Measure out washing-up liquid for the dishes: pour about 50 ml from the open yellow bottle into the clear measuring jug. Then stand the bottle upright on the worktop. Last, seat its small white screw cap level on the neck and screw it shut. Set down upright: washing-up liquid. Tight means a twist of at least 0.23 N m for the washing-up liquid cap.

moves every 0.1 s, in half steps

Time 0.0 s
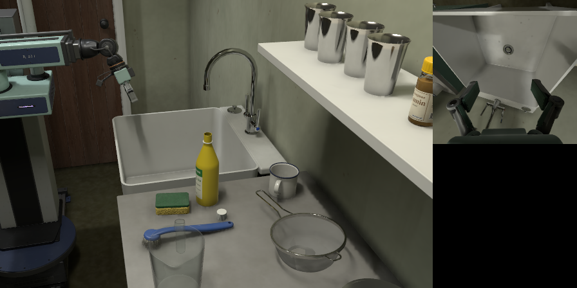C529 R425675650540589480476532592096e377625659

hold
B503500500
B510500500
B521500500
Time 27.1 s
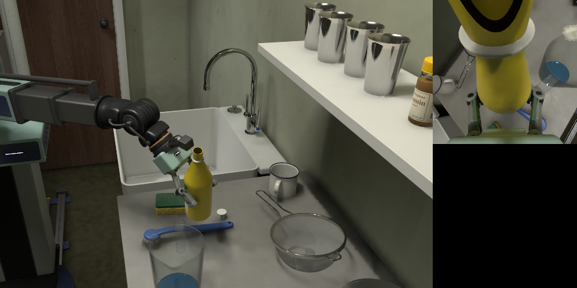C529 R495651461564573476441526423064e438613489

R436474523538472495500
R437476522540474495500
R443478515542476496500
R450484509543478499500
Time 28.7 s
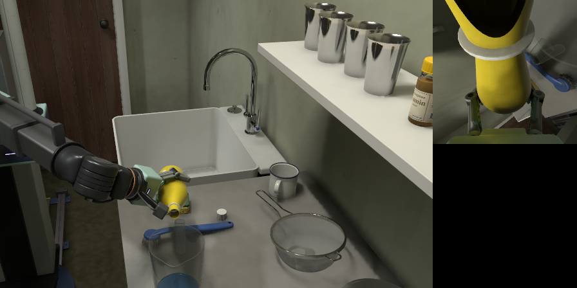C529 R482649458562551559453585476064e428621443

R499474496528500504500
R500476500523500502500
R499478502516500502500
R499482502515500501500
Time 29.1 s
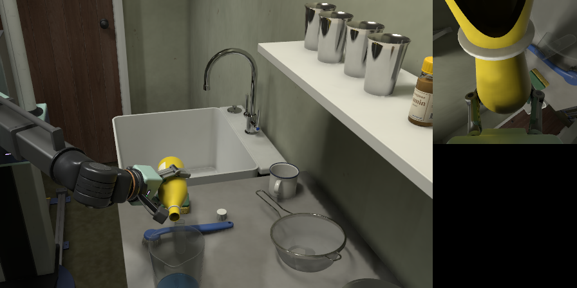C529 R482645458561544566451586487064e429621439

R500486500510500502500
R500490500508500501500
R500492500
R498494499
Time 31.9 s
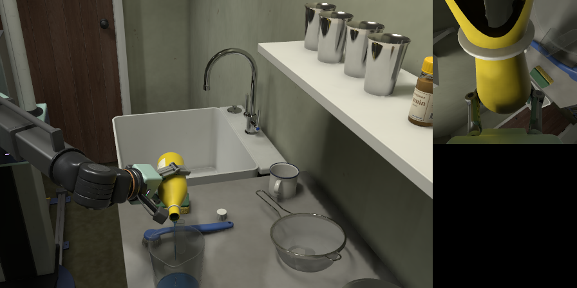C529 R481643458561542567451587491064e429621437

R500500500498500499500
R499512502487500500500
R499524504475500497500
R497530508463498495500
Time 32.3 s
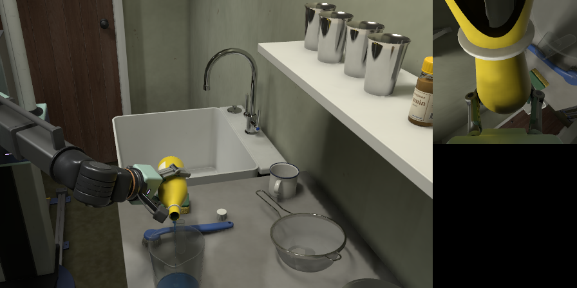C529 R481646458561548562452586481064e429620441

R497530509457498495500
R497522514455500494500
R498514518455500494500
R496500518455500494500
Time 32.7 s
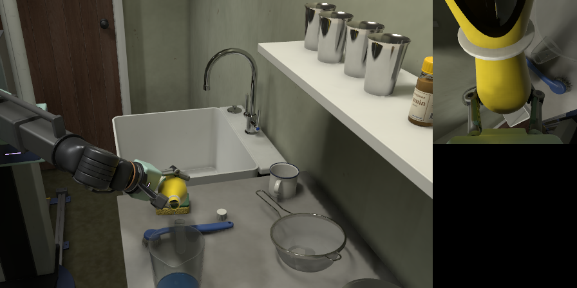C529 R481650461563560550455580461064e427618448

R497490514455500494500
R498482510455500494500
R499482508455500494500
R498480512455500494500
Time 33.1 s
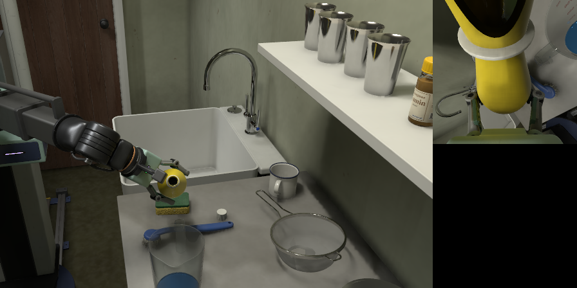C529 R481647462565569532457568441064e425612459

R498482516455500494500
R506488517455504496500
R517496513456508497500
R531504503458514499500
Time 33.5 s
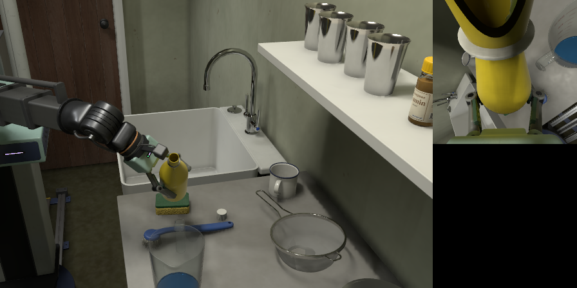C529 R482646465567573511457551426064e424608472

R543512494460518500500
R552516487461522503500
R557518483463524503500
R561520480464526504500
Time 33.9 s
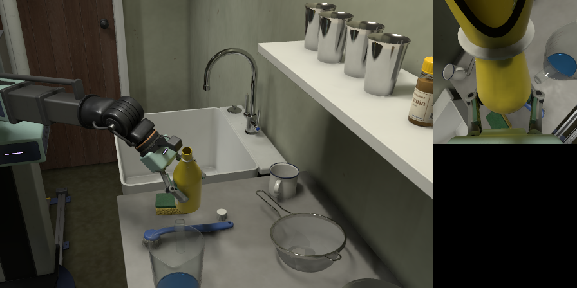C529 R491649463566574485446532422064e431610483

R561520478464528504500
R561520478463528503500
R561522480463528503500
R561530480464526504500
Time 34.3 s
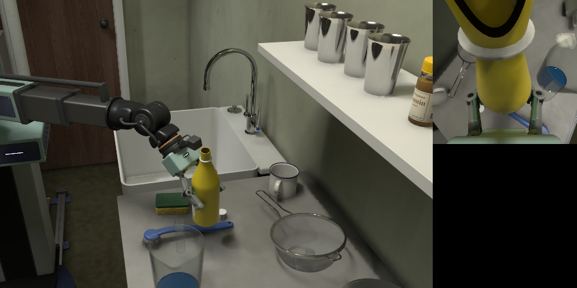C529 R503654459559568456432512427064e447617494

R558540481467524503500
R549558484471520502500
R538570488476516502500
R522574493
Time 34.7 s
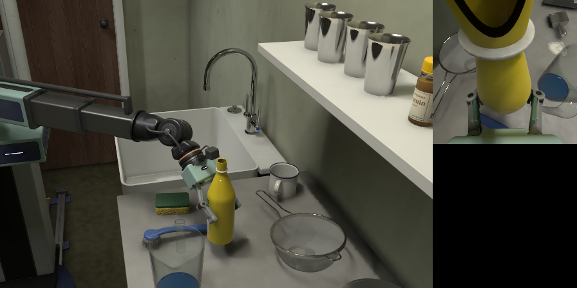C529 R511665456553561441425501434064e457631499

R510570497493506502500
R501554498
R498540499
R499524502
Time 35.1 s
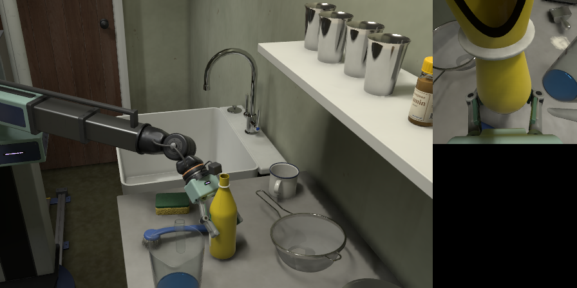C529 R511673456552560439424500435064e458637500

hold
hold
hold
hold
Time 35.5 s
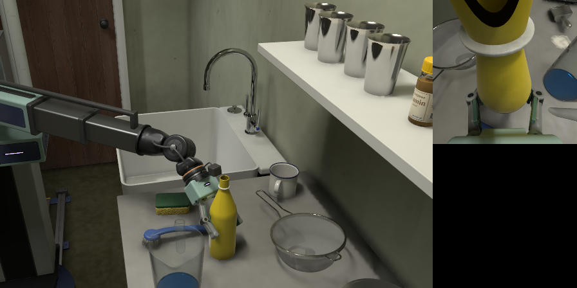C529 R511673456552560439424500435064e458638500

hold
hold
hold
hold
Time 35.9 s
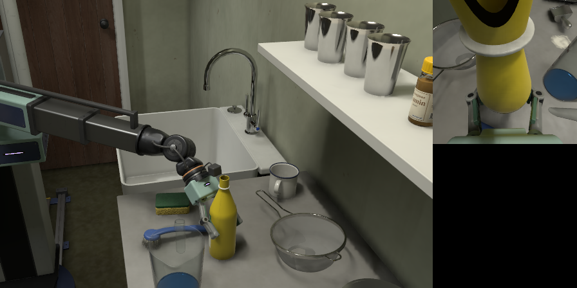C529 R511673456552560439424500435064e458638500

hold
hold
hold
hold
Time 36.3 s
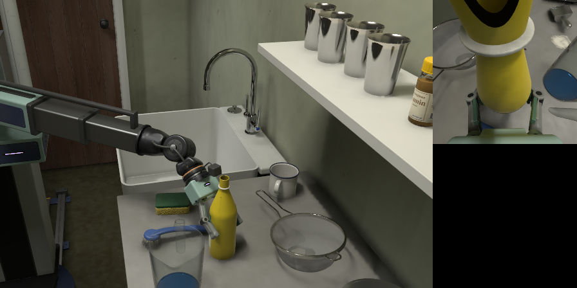C529 R511673456552560439424500435064e458638500

R500500500
hold
hold
hold
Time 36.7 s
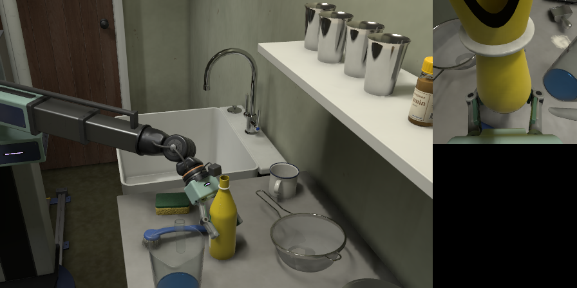C529 R511673456552560439424500435064e458638500

R500498500
hold
hold
hold
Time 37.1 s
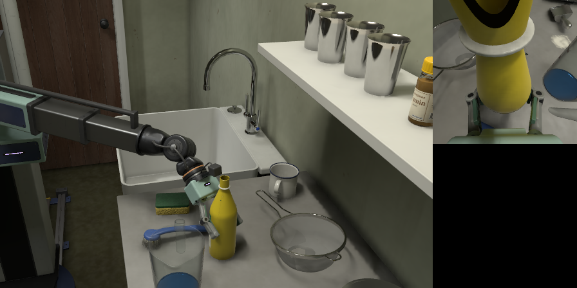C529 R511673456552560440424500435064e458638500

R500500500500500500526
hold
hold
hold
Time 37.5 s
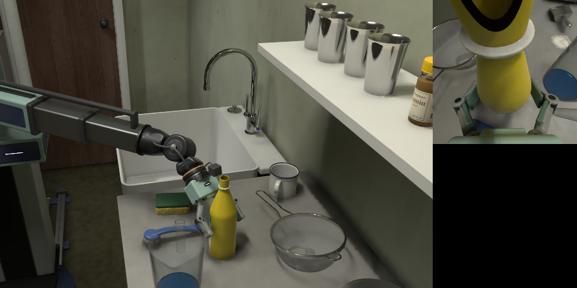C529 R511673456552560440424500435090e458638500

hold
hold
R497500501
R486492514
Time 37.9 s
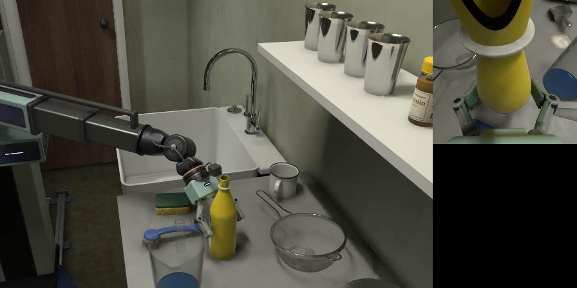C529 R510673456552561440424500435090e458637500

R473480533
R457466559506504502500
R449460581514508507500
R459472589529516513500
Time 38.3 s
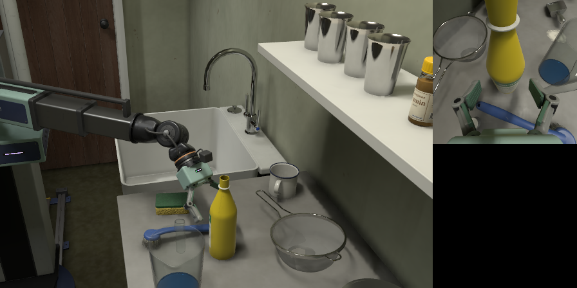C529 R504668466549564441422501437090e453633507

R477488585542522520500
R500508577551528525500
R514520567554530528462
R521526559555530529500
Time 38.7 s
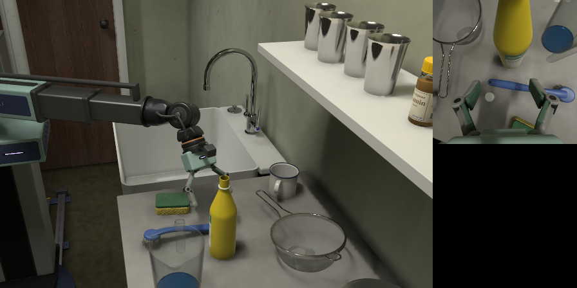C529 R503669479530584456413506451090e460623512

R525530554556530527500
R527530548552530526500
R525528541549528524500
R523524536543524522500
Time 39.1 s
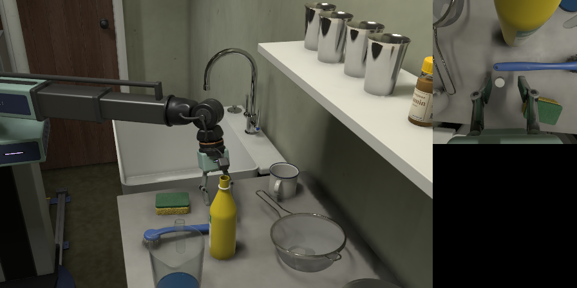C529 R507674487511597480405504468052e475620507

R520522533538520518500
R518518528532518516500
R515516523527514512500
R510510514518510509500
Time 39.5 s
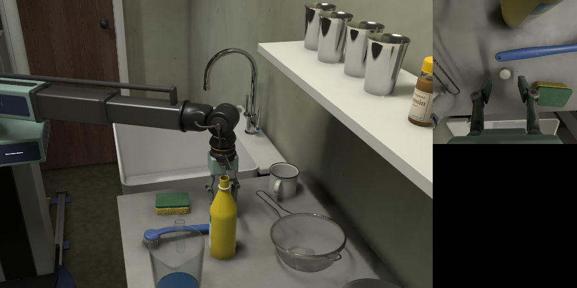C529 R510677492501600498402500479052e485621502

hold
hold
hold
hold
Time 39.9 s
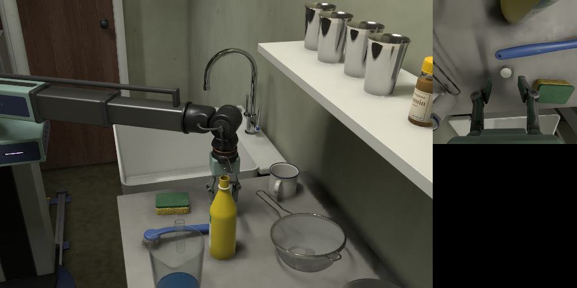C529 R510677492500600500402500480052e487621500

hold
hold
R501500498
hold
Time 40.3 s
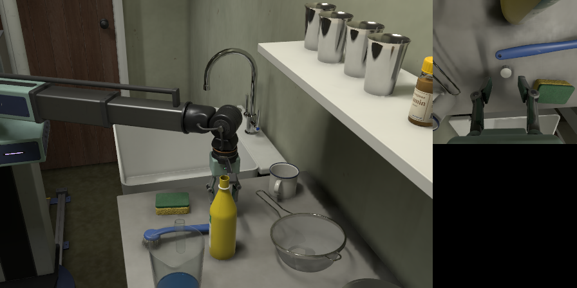C529 R510677492500600500402500480052e487621500

hold
hold
R497522501
R496542501
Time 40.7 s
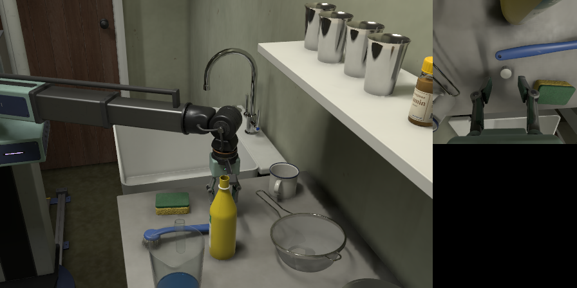C529 R510679492500600500402500480052e487622500

R496558501
R496558501
R497552501
R498540499
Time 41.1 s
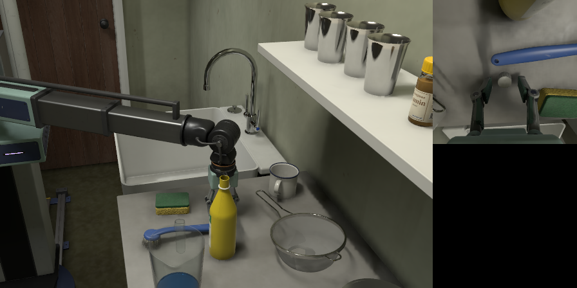C529 R509688492500600500402500480052e486630500

R500526500
hold
hold
hold
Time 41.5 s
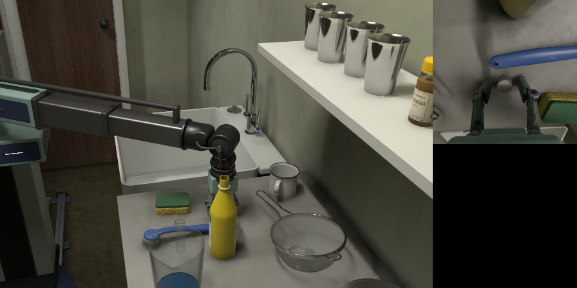C529 R509691492500600500402500480052e486633500

R500500500500500500460
R500500500500500500460
R500500500500500500460
R500500500500500500476
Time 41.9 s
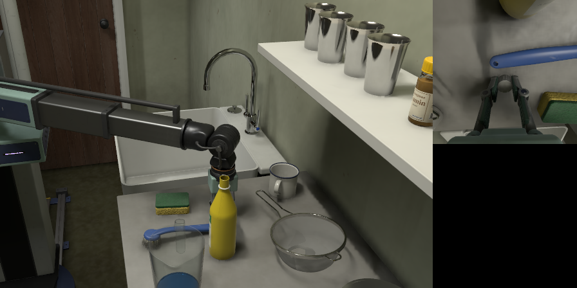C529 R509691492500600500402500480026e486633500

R500500500
hold
R500496500
R500474500
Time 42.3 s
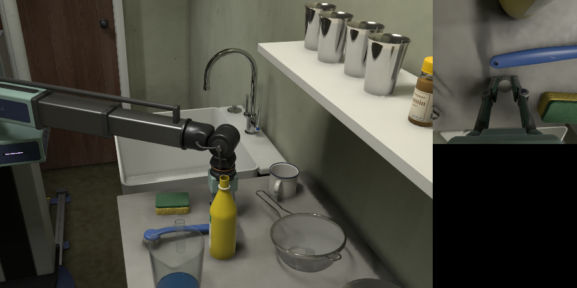C529 R509690492500600500402500480026e486633500

R500448500
R499414497501498498500
R499390497501492498500
R499372496500466500500
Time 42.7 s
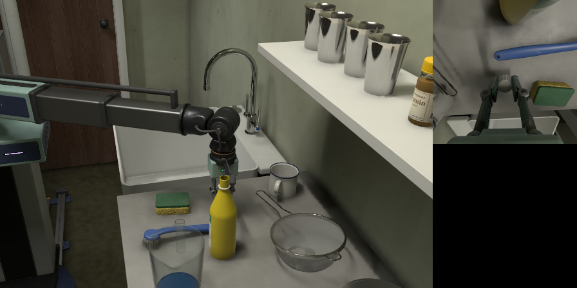C529 R509676492501600500403501477026e485622500

R500368494500436500500
R501378492499408502500
R499394491500392500500
R500408494500384500500
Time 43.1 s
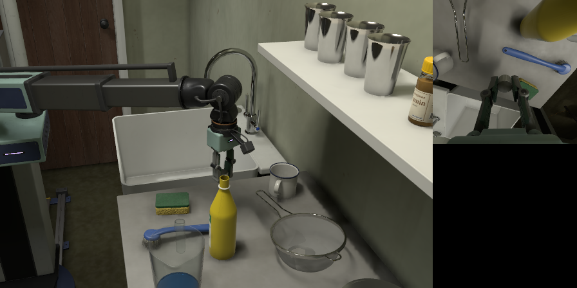C529 R509655491500600500427500431026e486604499

R499418496500382500500
R499426496498380499500
R499430496498380499500
R500436494500380500500
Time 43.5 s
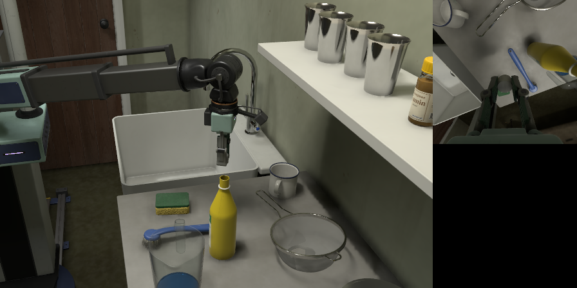C529 R509642490501600500489500401026e486592498

R501436492499380502500
R500442489499380502500
R499448485500380500500
R499454478500380500500
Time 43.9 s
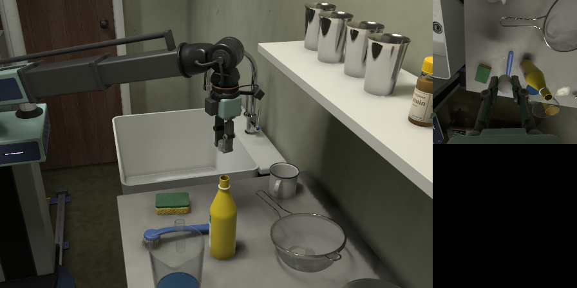C529 R509632488500600500556500417026e486582496

R500460472500378500500
R500466464498378499500
R501470458498380499500
R500478449500382500500
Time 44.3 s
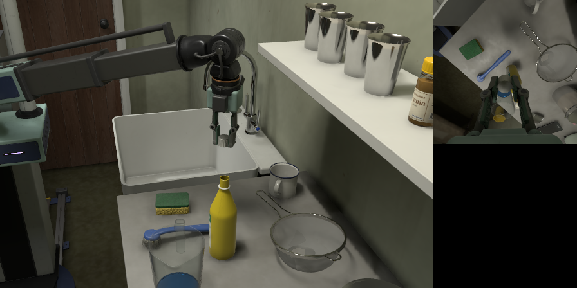C529 R509626482501600500597499474026e487577491

R501486441500382500500
R500494430500388500500
R500500419500396500500
R499508416498408499500
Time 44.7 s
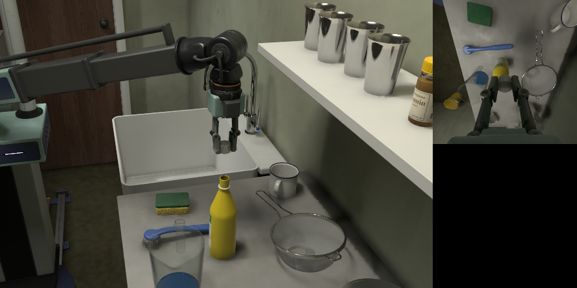C529 R509625470500600500593499538026e487575481

R500514419498422499500
R499522432498440499500
R500526449500458500500
R501520468500476500500
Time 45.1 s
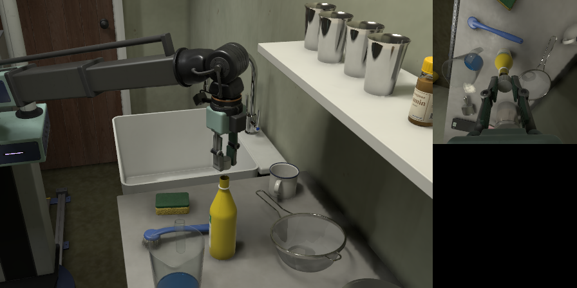C529 R509629458501600500574499567026e487578470

hold
hold
hold
R499508502
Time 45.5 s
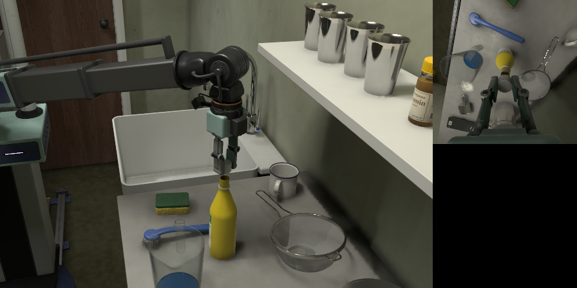C529 R509630457501600500572499569026e487579468

R499514504
R499522504
R499526502
R500520500
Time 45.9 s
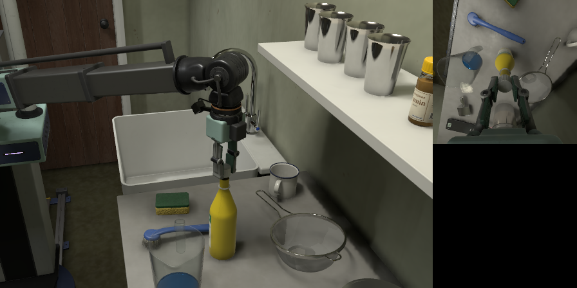C529 R509633458501600500573500569026e487582469

hold
hold
hold
hold
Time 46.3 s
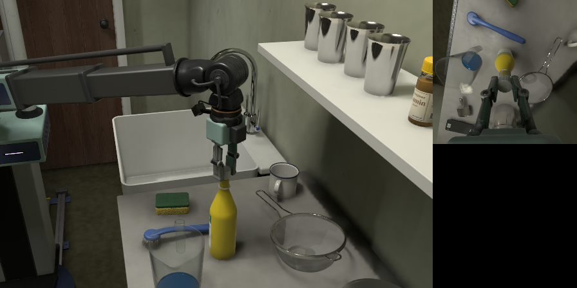C529 R509634458501600500573499569026e487583469

R500500500
hold
R500502500
hold
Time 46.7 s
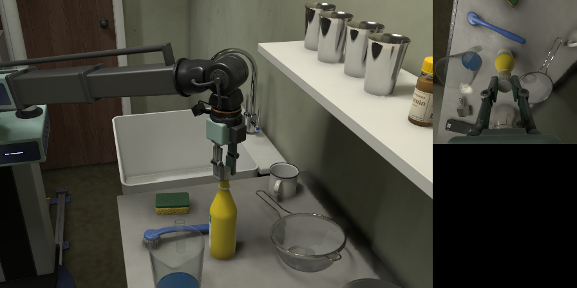C529 R509634458501600500573499569026e487583469

R500506500
R500510500
R500514500
R502516501
